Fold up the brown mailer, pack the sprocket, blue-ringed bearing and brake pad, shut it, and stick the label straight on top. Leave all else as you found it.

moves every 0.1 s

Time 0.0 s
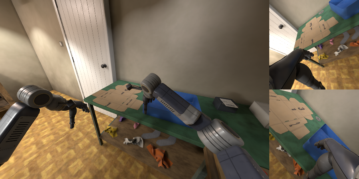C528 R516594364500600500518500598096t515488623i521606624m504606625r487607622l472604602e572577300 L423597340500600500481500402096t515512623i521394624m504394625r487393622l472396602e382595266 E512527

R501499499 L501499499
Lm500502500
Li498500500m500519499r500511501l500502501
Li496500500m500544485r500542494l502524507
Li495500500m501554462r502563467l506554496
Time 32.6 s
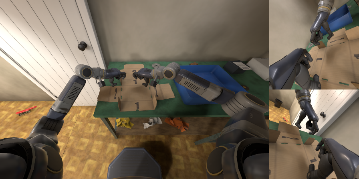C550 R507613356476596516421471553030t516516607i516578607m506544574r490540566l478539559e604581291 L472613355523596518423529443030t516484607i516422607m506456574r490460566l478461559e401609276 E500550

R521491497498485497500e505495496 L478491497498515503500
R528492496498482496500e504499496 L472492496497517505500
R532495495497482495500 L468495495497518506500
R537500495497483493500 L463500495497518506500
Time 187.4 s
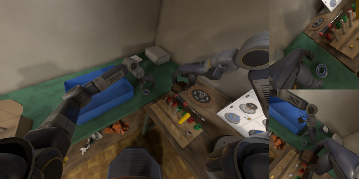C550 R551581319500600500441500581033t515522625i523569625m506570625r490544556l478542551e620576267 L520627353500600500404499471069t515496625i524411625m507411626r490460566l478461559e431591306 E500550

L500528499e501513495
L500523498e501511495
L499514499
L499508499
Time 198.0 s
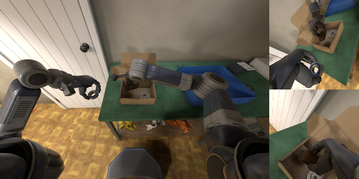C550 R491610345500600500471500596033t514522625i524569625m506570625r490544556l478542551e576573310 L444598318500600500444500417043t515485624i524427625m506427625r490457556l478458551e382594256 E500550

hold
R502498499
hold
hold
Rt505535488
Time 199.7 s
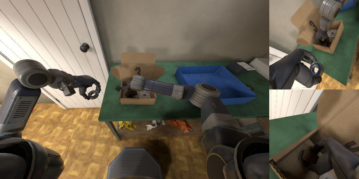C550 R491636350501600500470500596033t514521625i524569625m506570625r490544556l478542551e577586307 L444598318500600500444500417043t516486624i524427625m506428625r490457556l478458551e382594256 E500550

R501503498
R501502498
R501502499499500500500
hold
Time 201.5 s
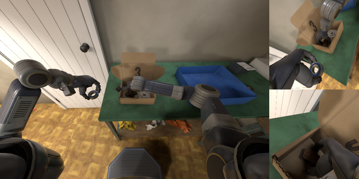C550 R491636350500600500470500596057t515512624i524583625m506583625r490540565l478540558e577586307 L444598318500600500444500417043t516486624i524427626m506428625r490457556l478458551e382594256 E500550

R500472499i500498500
R501462496m500499500e501479506
R502454492
R508454484500498500500 L506500501500502500500
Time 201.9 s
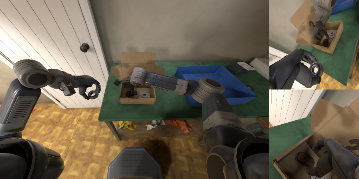C550 R491621349500600500471500596055t515512624i524582625m506582625r490540566l478539559e577578309 L444598318500600500444500417043t514486624i524428626m506427625r490457556l478458551e382594256 E500550

R518460475500495500500 L515502504500505500500
R532469469500493500500e534488486 L530506509500510500500
R545478468499491500500e548494475 L547510516500516500500
R554485469499490500500e553502464 L558512521501521500500t505463490
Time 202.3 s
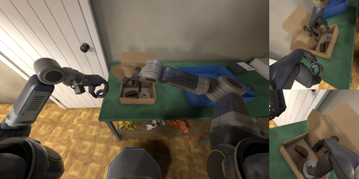C550 R504607337500600500461500592055t515512624i524582625m506582625r490540566l478539559e591573304 L456601323501600499432500426043t513486624i524428626m506427625r490457556l478458551e386594267 E500550

R559488472499490500500e556507453 L563514522501523501500
R560489474500491500500e552509445 L563514522501522500500
R561489476500492500500e544511439 L561513521501521500500
R559490478499492500500e535513437 L550511517501518500500
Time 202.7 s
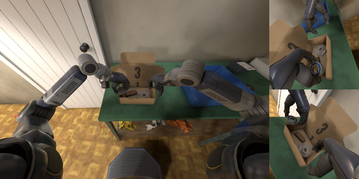C550 R530602326500600501449499586055t515512624i524582625m506582625r490540566l478539559e614577280 L482608333499600500412499453043t515486624i524428626m506428625r490457556l478458551e399591288 E500550

R557491480499493500500e527514437 L535508512501513499500
R548493484500494500500e517513447 L519504507501508499500
R533494489500496500500 L507500502
R518496494 L500499500
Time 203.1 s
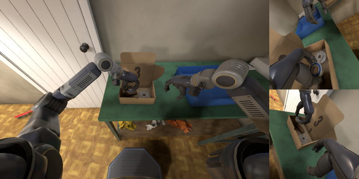C550 R550598320500600501442499581055t515512624i524582625m506582625r490540566l478539559e622582258 L492610337499600500406500465043t515486624i524428626m506428625r490457556l478458551e406590295 E500550

R507499497
R501500499
hold
hold
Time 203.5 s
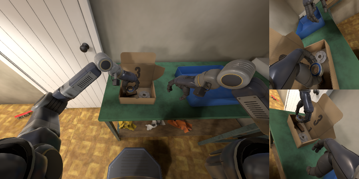C550 R552598320500600500442500581055t515512624i524582625m506582625r490540566l478539559e622583256 L492610337500600500406500465043t515486624i524428626m506428625r490457556l478458551e406590295 E500550

hold
R499499499500499500500
R498499499
hold
hold
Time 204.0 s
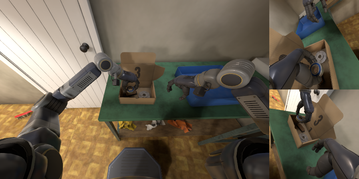C550 R552598320500600500441500581055t515512624i524582625m506582625r490540566l478539559e622583256 L492610337500600500406500465043t515486624i524428626m506428625r490457556l478458551e406590295 E500550

hold
L499503499
L499509500500501500500
L499518501
L499527501500501500500
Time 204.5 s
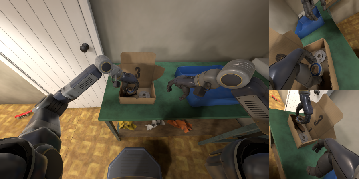C550 R552598320500600500441500581055t515512624i524582625m506582625r490540566l478539559e622583257 L492615338500600500406500466043t515486624i524428626m506428625r490457556l478458551e406593293 E500550

L498532500
L499534500e499516489
L499531499e500513490
L499527499e501513491
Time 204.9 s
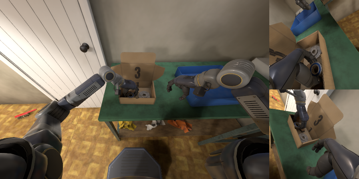C550 R552598320500600500441500581055t515512624i524582625m506582625r490540566l478539559e622583256 L492629338500600500406500467043t515486624i524428626m506428625r490457556l478458551e406600289 E500550

L499520499e501510493
L500514499
L500508499
L500505499
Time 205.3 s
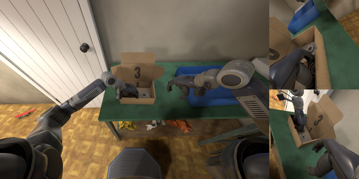C550 R552598320500600500441500581055t515512624i524582625m506582625r490540566l478539559e622583256 L492636338500600500406500466043t515486624i524428626m506428625r490457556l478458551e407604286 E500550

L499503499
Lt503463490m500516495
R499500500
L499502499499500500500
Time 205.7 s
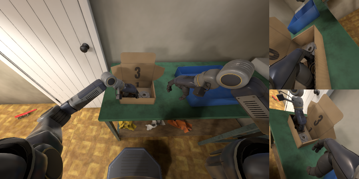C550 R552598320500600500441500581055t515512624i524582625m506582625r490540566l478539559e622583257 L492637339500600501406500466043t515486624i524428626m506428625r490457556l478458551e407604286 E500550

hold
R499498500t500504500i500496500m500496500 Lt502471494i498515496m500513496
R499492504500499503500t500505500i500495500m500495500 Lt500490499i499505499m500504499
R498483510499497507500t500505500i500495500m500495500 Lt500501500i500499500m500499500
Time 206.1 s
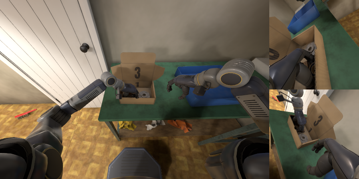C550 R552597321498600500440499580049t515515624i524578625m506579625r490540566l478539559e622583258 L492637338500600500406500466044t515487624i524427626m506427625r490457556l478458551e407604286 E500550

R497470520498495513500t500504500i500496500m500496500 L499503499t500502500i500498500m500498500
R496459528498493519500t500508499i499496499m500496499r500500499e494495524 Lt500503500i500497500m500497500
R496453532497492522500t500501500i500499500m500499500r499500500 Lt500503500i500496500m500496500
R495451535497491522500t500506500i500496500m500496500r500500499 L499500499t500509499i500486500m500489500r500502504l501502502
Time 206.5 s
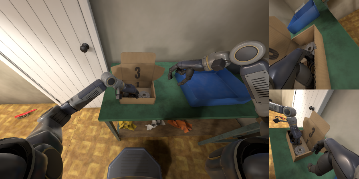C550 R549581332473596494435486574038t515521624i523574625m506574625r490540566l478539559e619581267 L492637338500600500406500466050t515489624i524425625m506424625r490457556l478458551e407604286 E500550

R493454538498491522500t500498501i500501501m500501501r500500501 L500497499t501510499i500483499m500489500r500501504l500501503
R491461541498492521500i500501500 L500491499t501505500i500484499r500502507l500502506
R488472547497493520500e476494539 L500478499t500499501i500496500
R485482552498494518500e471492541 L499466498i500502501r500500504l500500503
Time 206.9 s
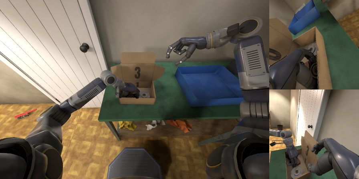C550 R544563350445582485433468567040t515520624i524574625m506575625r490540566l478539559e610578285 L492633338500600500406500466072t515497624i524408625m506413625r490460563l478461557e407602287 E500550

R483489554498494516500t500499500e466490540 L497455499501501500500t500497500i500504500r500500502l501500502
R484493551498495514500 L494449499502502499500i500503500r500500502
R487496538499497510500 L483449500504506495500
R491498523500498507500 L469452500508510492500r500500501l500500501e480491489
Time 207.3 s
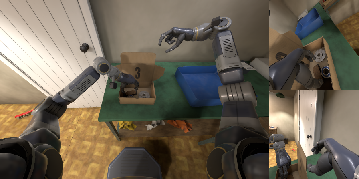C551 R537559370431569477435456563040t515519624i524574625m506575625r490540566l478539559e595573300 L489612338503600504404504471066t515494624i524412625m506413625r490460565l479461559e404594290 E500550

R496498510 L455457501512514489500e475501477
R498499502 L446462502515518486500e478509472
L442465504516520485500e483511474
L444467506517520485500e490507484
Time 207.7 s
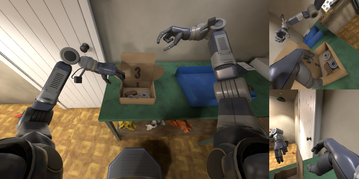C550 R536559374429567477436454562041t515519624i524574625m506575625r490540566l478539559e593572303 L468594340525594522403526499066t515494624i524412625m506413625r490460566l478461559e395596280 E500550

L455473515517520485500e499501499
L468479527516520485500e507493514
L485487539515519486500
L498494545514517487500
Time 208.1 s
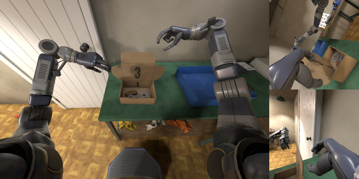C550 R536558374429567477436454562041t515519624i524574625m506575625r490540566l478539559e593572303 L454584351553578532416542535066t515494624i524412625m506413625r490460566l478461559e397594284 E500550

L505498539512513490500
L505499526508509494500
L503499512504505497500
L501499503
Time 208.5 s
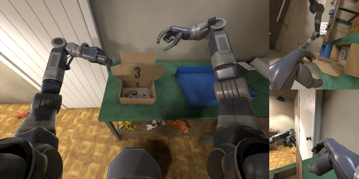C551 R536559374429567477436454562041t515519624i524574625m506575625r490540566l478539559e593572302 L456582363566568532428546552066t515494624i524412625m506413625r490460566l478461559e405587294 E500550

hold
hold
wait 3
L500500498
hold
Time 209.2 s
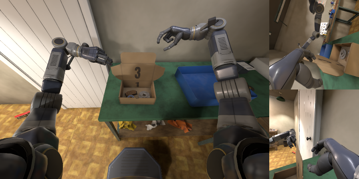C550 R536559374429567477436454562041t515519624i524574625m506575625r490540566l478539559e593572302 L456582364566568532428546552066t515494624i524412625m506413625r490460566l478461559e405587295 E500550

L500500499
hold
hold
R496503496 L501500499t500498500i500501500m500501500
R491508494 L502501499t500489500i500506500m500505500r500500499l500500499
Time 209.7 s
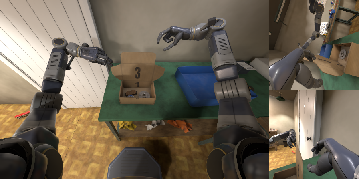C550 R535559373429567477436454562041t515519624i524574625m506575625r490540566l478539559e593572302 L456583364566568532428546552066t515494624i524412625m506413625r490460566l478461559e405587295 E500550

R484514491 L502502499t500496500i500504500m500503500r500500501l501500500
R479519490 L503503500t500490500i500506500m500505500r500500499
R476522490 L503504501t500502500i500501500m500501500r500500501l500500501
R477521490502500500500 L503505501
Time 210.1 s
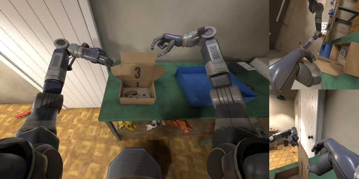C550 R527567370429567477436454562041t515519624i524574625m506575625r490540566l478539559e593581300 L457584364566568532428546552052t515485624i524419625m506418625r490460566l479461559e406588295 E500550

R482516491509500500500e500519493 L503504500
R487510493516500500500e501517492 L503503500i500499500
R493505493523500500500e501519490 L502502499
R498502491529500499500e501522488 L501502499
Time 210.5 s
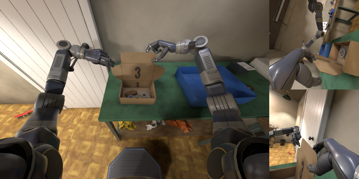C550 R521573367429570492436442550041t515519624i524574625m506575625r490540566l478539559e594590296 L458586365566568532428546552057t515489624i524417625m506417625r490460566l478461560e406589295 E500550

R500501488532500499500e501525485 L501501499
R500501486532500499500e499528483
R500503484532499499500e496529482
R500505484532499499500t497500500e492530481
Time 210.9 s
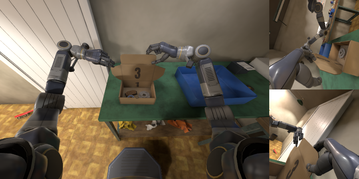C550 R521573363430566526436425517042t519519625i523576625m506575625r490540566l478539559e594602288 L458587365566568532428546552057t515489624i524417625m506417625r490460566l478461560e406589295 E500550

R500507486532499500500t495500500e489530481
R499510487532499499500t493500500i501497500
R499512488533499499500t492500500
R499514489533499499500t491499499i502495500
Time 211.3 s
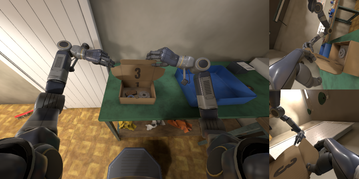C550 R521575359430546554436426481041t519520625i523578625m506575625r490540566l478539559e588615280 L458587365566568532428546552057t515489624i524417625m506417625r490460566l478461560e407589296 E500550

R498515491532499499500i502494500
R499516493532499498500t492498499i502493500e483518486
R499516495532499498500e486513488
R500515496529500498500e487510492
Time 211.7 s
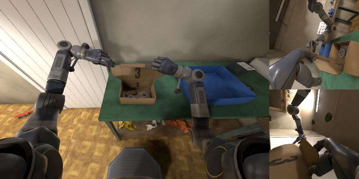C550 R521580356430516569436443448042t515518624i524575626m506575625r490540566l478539559e580624272 L458587365566568532428546552057t515489624i524417625m506417625r490460566l478461560e407589296 E500550

R500511497522500499500i500495499e491507496
R500508498514499499500e495503499
R501504499507499499500t496501500
R501501500502500499500
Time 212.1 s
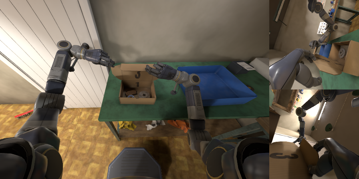C550 R520583355430500571436457436042t513518624i524574625m506575625r490540566l478539559e577627270 L458587365566568532428546552057t515489624i524417625m506417625r490460566l478461560e407589296 E500550

R501498501496500499500
R501494501489500499500t497502500
R501489503479500500500
R501486504470500501500t498502500
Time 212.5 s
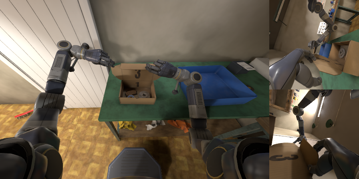C550 R521581356430513570436447445041t513518624i524574625m506575625r490540566l478539559e580625272 L458587365566568532428546552057t515489624i524417625m506417625r490460566l478461560e407589295 E500550

R501484505466500501500t498502500e520481515
R501484507464500500500i500497500e524475519
R501485509463500500500t499503500e522471522
R501486511464500501500e519469523
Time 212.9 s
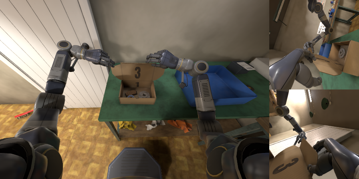C550 R521576359430547553435426481041t514518625i524573626m506575625r490540566l478539559e588615280 L458587365566568532428546552057t515489624i524417625m506417625r490460566l478461560e407589295 E500550

R504486509468500501500e517469520
R509484506473500501500i500499500
R517479499482500500500t499502499i500501500
R525477493492499499500t500502499i500502500
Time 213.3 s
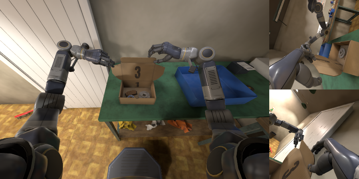C550 R525570361430564530435424511038t514520625i524572625m506575625r490540566l478539559e595602287 L458587365566568532428546552057t515489624i524417625m506417625r490460566l478461560e407589295 E500550

R533484492504494496500t500501499i500503500
R537494495512489493500t501499500
R538505499519484490500e506478510
R538514502524480487500t501498501
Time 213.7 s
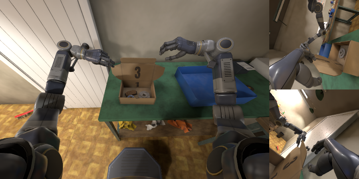C550 R540567360432567530428431490039t514520624i524575625m506575625r490540566l478539559e599595289 L458587365566568532428546552057t515489624i524417625m506417625r490460566l478461560e406589295 E500550

R534520503524479487500
R526523504521481488500t501499500
R510529506515487491500
R495533507508493495500
